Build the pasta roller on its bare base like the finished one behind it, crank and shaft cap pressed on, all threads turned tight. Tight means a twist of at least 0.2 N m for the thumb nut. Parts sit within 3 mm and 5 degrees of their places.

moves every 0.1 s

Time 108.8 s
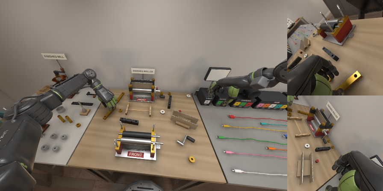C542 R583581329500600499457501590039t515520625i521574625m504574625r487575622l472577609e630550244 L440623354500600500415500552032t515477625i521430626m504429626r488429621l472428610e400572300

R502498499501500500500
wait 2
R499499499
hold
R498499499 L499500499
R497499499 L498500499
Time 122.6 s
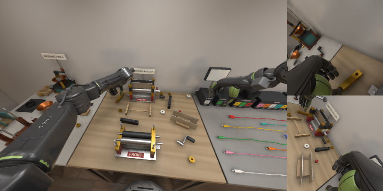C542 R583581328500600500457500590039t515520625i521574625m504574625r487575622l472577609e630550243 L450623389500600500591500458027t515474624i521432625m504432625r487431622l472429610e433568313

L500507498
L500515498
L499518498500499500500
L499516498
L500513498
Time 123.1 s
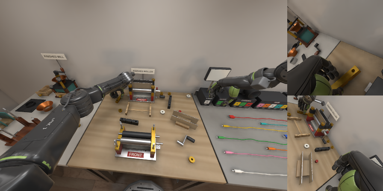C542 R583581328499600500457500590039t515520625i521574625m504574625r487575622l472577609e630550243 L450631389500600500591500459027t515474624i521432625m504432625r487431622l472429610e434572312

L500510498
L499505499
hold
hold
Lt500495500i500505500m500505500r500506500l501506500
hold
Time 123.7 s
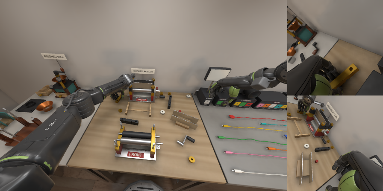C542 R583581328499600500457500590039t515520625i521574625m504574625r487575622l472577609e630550243 L450634389500600500591500459023t515472624i521434625m504434626r487434622l472432610e435573312

Lt500495500i500505500m500505500r500506500l500506499
Lt500496500i500505500m500506500r500506500l500506499
Lt500496500i501500500m500505500r500506500l500506500
Lt500501500i500499500m500506500r500506500
Lt500496499i500503499m500501499l500503500
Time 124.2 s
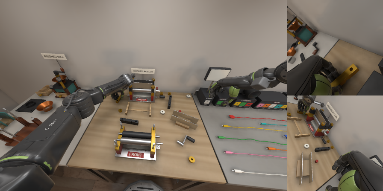C542 R583581328499600500457500590039t515520625i521574625m504574625r487575622l472577609e630550243 L450634389500600500591500459016t515469625i521436626m504440626r487442622l472441609e435573312

Lt501488496i499508498m500502498r500502499
Lt501481494i500510497m500503498r500502499
hold
Li500510497m500504498l500501500
Lr501503499
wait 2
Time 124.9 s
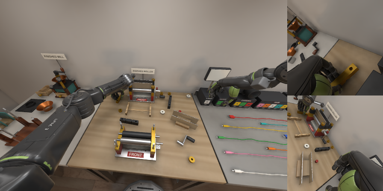C542 R583581328499600500457500590039t515520625i521574625m504574625r487575622l472577609e630550243 L450634389500600500591500459013t516467624i521438625m504440625r488443622l472443609e435573312

L499488499
L500475498
L505463493e492481503
L509455487500501500500e488476502
L511450483500502500500
